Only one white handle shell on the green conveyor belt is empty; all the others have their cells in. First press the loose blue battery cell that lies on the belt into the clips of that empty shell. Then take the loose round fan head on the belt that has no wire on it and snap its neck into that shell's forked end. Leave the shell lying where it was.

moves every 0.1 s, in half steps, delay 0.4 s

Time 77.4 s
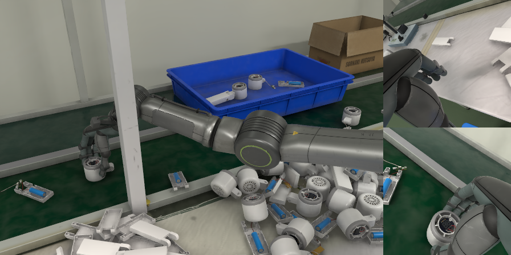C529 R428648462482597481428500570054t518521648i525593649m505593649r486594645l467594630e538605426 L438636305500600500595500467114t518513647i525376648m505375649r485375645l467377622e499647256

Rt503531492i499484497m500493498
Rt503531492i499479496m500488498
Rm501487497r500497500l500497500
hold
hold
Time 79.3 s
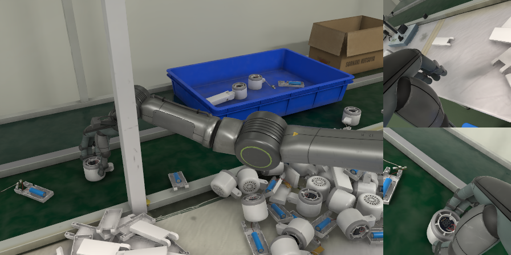C529 R428648462482597481428500570049t518524648i525592649m505591649r486584645l467586630e538605426 L438636305500600500595500467114t518513647i525376648m505375649r485375645l467377622e499646256

R505428498e494426496 L502430499e496436502
R505428498e494424496 L502430499e495436502
R505434498e494428496 L504436498e497440503
R507440497e496432495 L502442499e499444503
R507442497e496432495 L502442499e501446502
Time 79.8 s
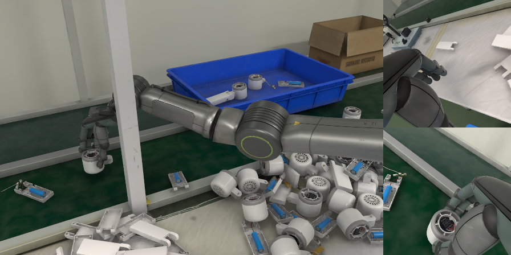C529 R428639462482597481428500570049t518524648i525592649m505591649r486584645l467586630e538596426 L438627305500600500594500467114t518513647i525376648m505375649r485375645l467377622e499636256

R505440498e496430495 L502442499e501444502
R505440498e496430495 L504440498e499444503
R505442498e495432494 L504444498e501446502
R507446497e496434495 L502446499e502448504
R508440498e496430495 L502442499e500444504
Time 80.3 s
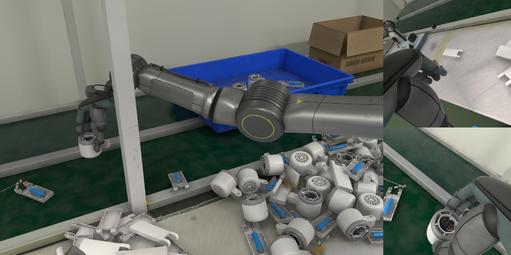C529 R428626462482597481428500570049t518524648i525592649m505591649r486584645l467586630e538584426 L438614305500600500595500467114t518513647i525376648m505375649r485375645l467377622e498624256

R507442497e496430495 L502442499e502444504
R505436498e493426494 L502438499e499442503
R505442498e495430494 L502442499e500446504
R505446498e495432494 L502446499e502448504
R507444497e496432495 L502446499e502448504
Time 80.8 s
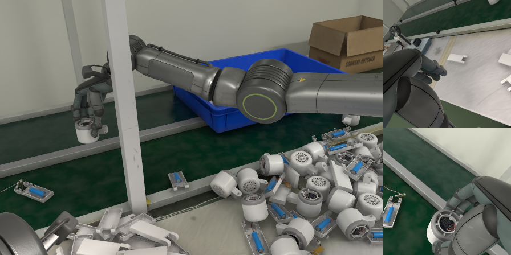C529 R428614462482597481428500570049t518524648i525592649m505591649r486584645l467586630e538572426 L438602305500600500595500467114t518513647i525376648m505375649r485375645l467377622e499612256

R507442497e496430495 L503442501e502444504
R507438497e495428494 L504438500e500442504
R507438497e493428494 L504438498e499442503
R507440497e493430494 L502442499e499444503
R507442497e493430494 L502444499e501446502
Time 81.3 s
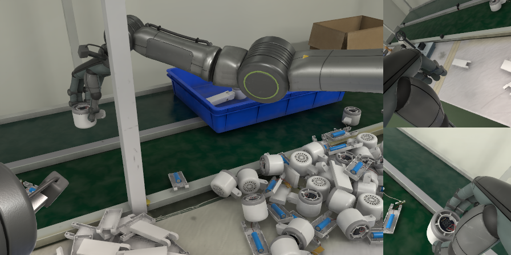C529 R428603462482597481428500570049t518524648i525592649m505591649r486584645l467586630e538561426 L438591305500600500595500467114t518513647i525376648m505375649r485375645l467377622e499601256

R507448497e495432494 L502450499e503450503
R507456497e495436494 L502456499e505456502
R507468497e495448494 L502468499e505468502
R507480497 L502480499
hold
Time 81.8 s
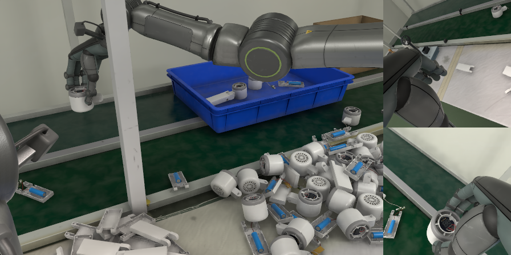C529 R428591462482597481428500570049t518524648i525592649m505591649r486584645l467586630e538549426 L438579305500600500594500467114t518513647i525376648m505375649r485375645l467377622e499589256

R505492498
hold
hold
hold
hold
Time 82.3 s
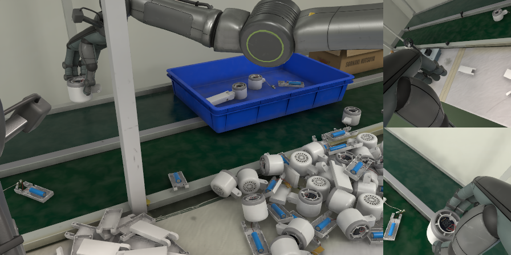C529 R428586462482597481428500570049t518524648i525592649m505591649r486584645l467586630e538545426 L438575305500600500594500467114t518513647i525376648m505375649r485375645l467377622e499585256

R527516501498490501500
R548536504498480501500
R576562512496468500500
R593576517494460501500
R605588518492454502500
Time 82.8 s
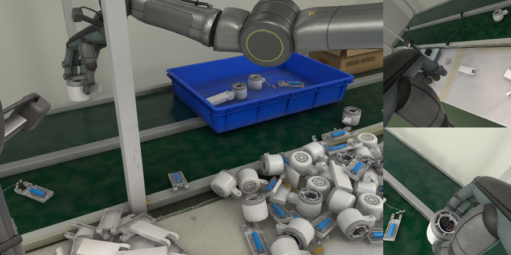C529 R428586462482597481428500570049t518524648i525592649m505591649r486584645l467586630e539546427 L438574305500600500595500467114t518513647i525376648m505375649r485375645l467377622e499585256

R611592517490452502500
R611594517490450502500
R611594517490450502500
R608592514490450502500
R604588507490450502500
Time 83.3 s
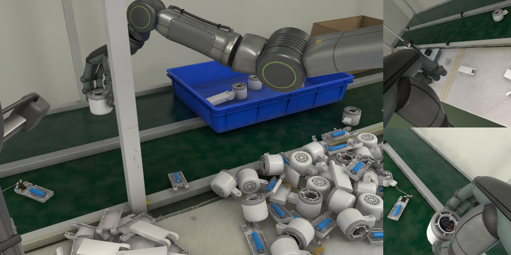C529 R441598465486596476415501553049t518524648i525592649m505591649r486584645l467586630e551564436 L438574305500600500594500467114t518513647i525376648m505375649r485375645l467377622e499585256

R598578493490450502500
R589566477492450502500
R575550461492450502500
R563536449492450502500
R551524439491450500500
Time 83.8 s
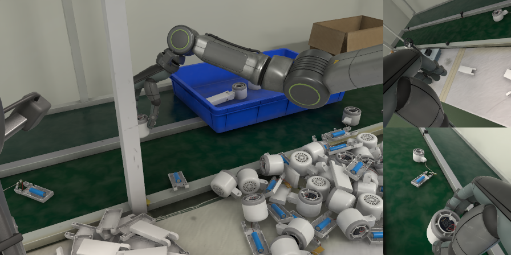C529 R465619467496594466401502517049t518524648i525592649m505591649r486584645l467586630e571580447 L438574305500600500594500467114t518513647i525376648m505375649r485375645l467377622e499585256

R545516429491450500500
R540510420491450500500
R540506414492450502500
R538504410492450502500
R537502408490450502500
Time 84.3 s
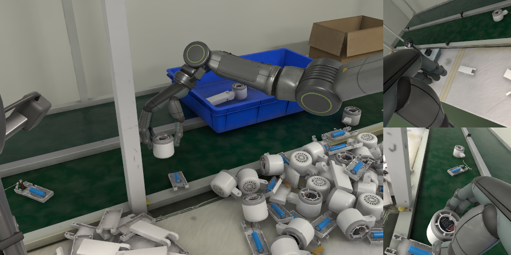C529 R479629460507592462401501485049t518524648i525592649m505591649r486584645l467586630e575584448 L438574305500600500594500467114t518513647i525376648m505375649r485375645l467377622e499585256

R536506411489450501500
R534508416491452500500
R527518435494464501500
R519528454496478500500
R513528474
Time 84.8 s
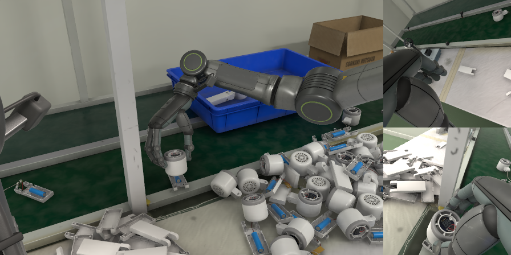C529 R488631441520590462414498449049t518524648i525592649m505591649r486584645l467586630e573589442 L438574305500600500594500467114t518513647i525376648m505375649r485375645l467377622e499585256

hold
R505506496500498500500
hold
hold
hold
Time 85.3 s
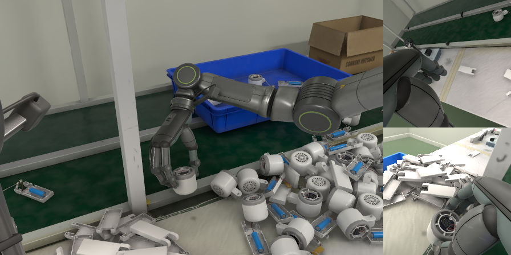C529 R492635431527589464426495433049t518524648i525592649m505591649r486584645l467586630e571591438 L438574305500600500595500467114t518513647i525376648m505375649r485375645l467377622e499585256

hold
hold
R500496500
hold
R499496498
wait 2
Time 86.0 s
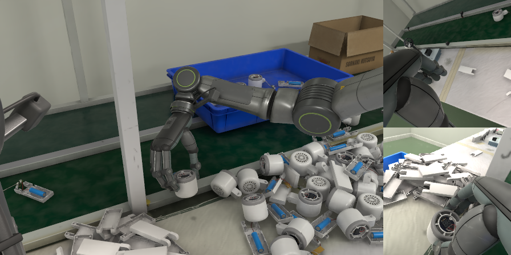C529 R492636431528589464427495432049t518524648i525592649m505591649r486584645l467586630e571591437 L438574305500600500595500467114t518513647i525376648m505375649r485375645l467377622e499585256

hold
R497504499499502503500
R495512498498502505500
R497518497
R499520494
R503518492503502501500
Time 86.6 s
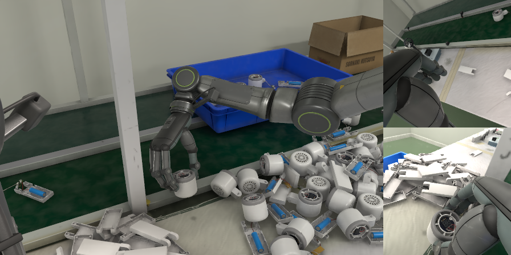C529 R492636431527589464426495432049t518524648i525592649m505591649r486584645l467586630e571591437 L438574305500600500595500467114t518513647i525376648m505375649r485375645l467377622e499585256

R503514492
R506510493508500503500
R505508491511500506500
R507508490515500509500
R508510488519500509500
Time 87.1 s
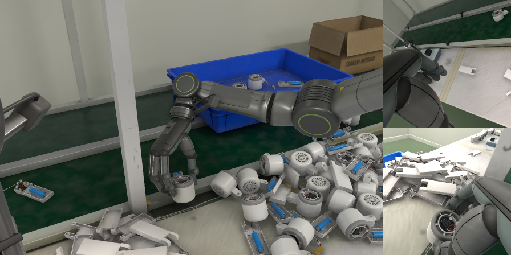C529 R491641430525590463426494433049t518524648i525592649m505591649r486584645l467586630e571592436 L438574305500600500595500467114t518513647i525376648m505375649r485375645l467377622e499585256

R509510487520500511500
R508510488523500512500
R508512488523500512500
R508512488520498511500
R507514490514498507500
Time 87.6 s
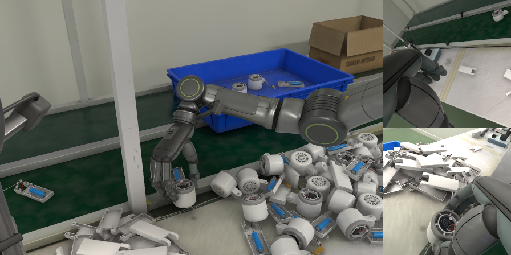C529 R492643429521594474426497433049t518524648i525592649m505591649r486584645l467586630e576598434 L438574305500600500594500467114t518513647i525376648m505375649r485375645l467377622e499585256

R506516495
R505518498503500501500
R504520500498500501500
R505522502493500499500
R506524504489500496500
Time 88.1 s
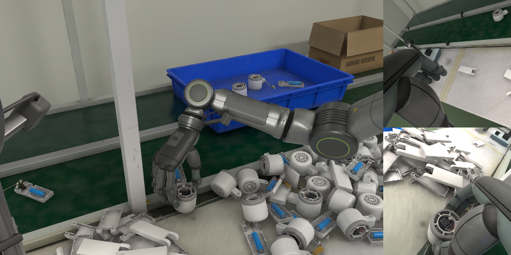C529 R492646427514598486427501432049t519524648i525592649m505591649r486584645l467586630e580604431 L438574305500600500595500467114t518513647i525376648m505375649r485375645l467377622e499585256

R504528505485502496500
R506530504484502494500t502532491m500490498
R506532504487502491500
R507534501492500486500
R507534501494500487500
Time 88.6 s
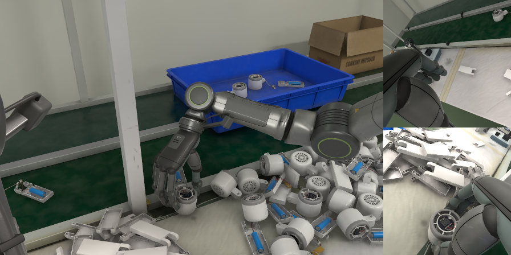C529 R492647428514597482427499432049t520524648i525591649m505590648r486584645l467586630e580603431 L438574304500600500594500467114t518513647i525376648m505375649r485375645l467377622e499585256

R509534500494500492500
R513534499494500501500
R515534500494502507500
R517532499494502511500
R514532498494502511500
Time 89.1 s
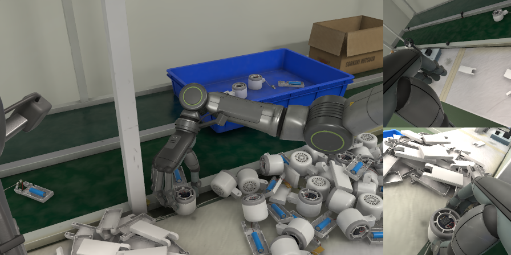C529 R492648428520595476427498432049t521524648i525592649m505590648r486584645l467586630e576600432 L438574304500600500595500467114t518513647i525376648m505375649r485375645l467377622e499585256

R513530499498500505500 L501498502
R510530498499500498500
R510528498499500494500
hold
hold
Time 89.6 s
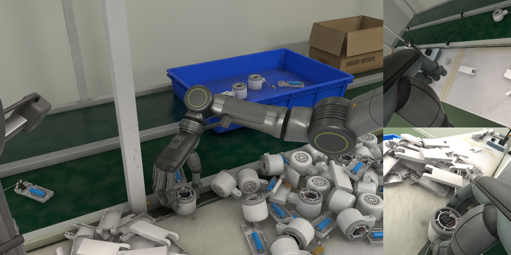C529 R492649428513596473427491433049t522525647i525593649m504591648r486584645l467586630e579602433 L438574304500600500595500467114t518513647i525376648m505375649r485375645l467377622e499585256

hold
R508514498
R505500498500500500500
R504484498
R502468499
R502452499
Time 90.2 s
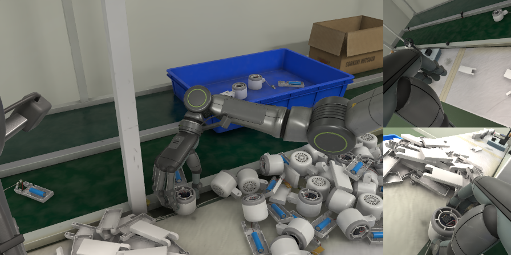C529 R492649428514595473427492432049t522525647i525593649m504591648r486584645l467586630e579601433 L438574304500600500594500467114t518513647i525376648m505375649r485375645l467377622e499585256

R502444499
R501458497
R502476499
R502490499
Rt502530492i499479496
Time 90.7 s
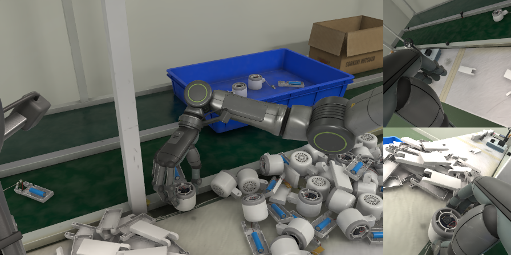C529 R492643428514595474427492433049t520525648i525592649m504592649r486584645l467586630e580601434 L438574305500600500594500467114t518513647i525376648m505375649r485375645l467377622e499585256

hold
hold
R492496517499514503500
R481496535499526503500t503531492
R471496553496538502500
R468496559496544502500
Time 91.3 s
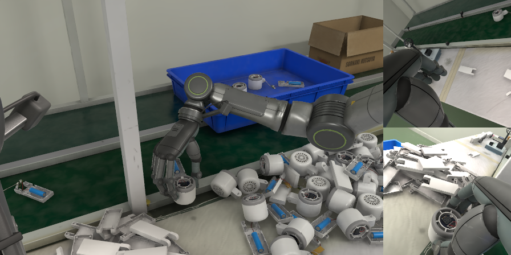C529 R492640428514595473427492432049t520525648i525592649m504591649r486584645l467586630e579601435 L438574305500600500595500467114t518513647i525376648m505375649r485375645l467377622e499585256

R464496560496548502500
R462496557497550503500
R458498548497550503500
R457498540497548503500
R456498529497548503500
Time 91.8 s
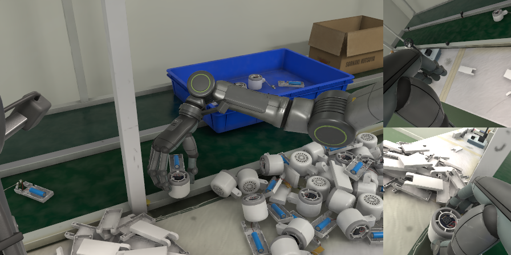C529 R488640435509595469416491447049t521525648i525593649m504591649r486584645l467586630e581599438 L438574305500600500595500467114t518513647i525376648m505375649r485375645l467377622e499585256

R456498518497548503500
R453500508497550503500
R451500498497550503500
R449500490497550503500
R448500482499548503500t503531491
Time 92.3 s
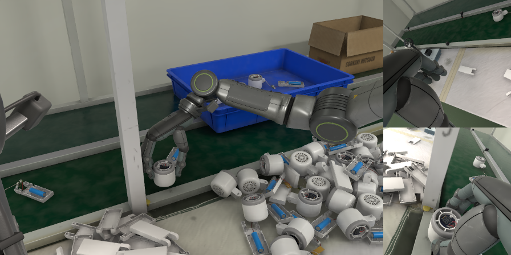C529 R478640445497594466403489479049t521525648i525593649m504591649r486584645l467586630e583599440 L438574305500600500595500467114t518513647i525376648m505375649r485375645l467377622e499585256

R446502478499548503500
R445502477497548503500
R450504477497548503500
R457506478497546503500
R469518479499534503500
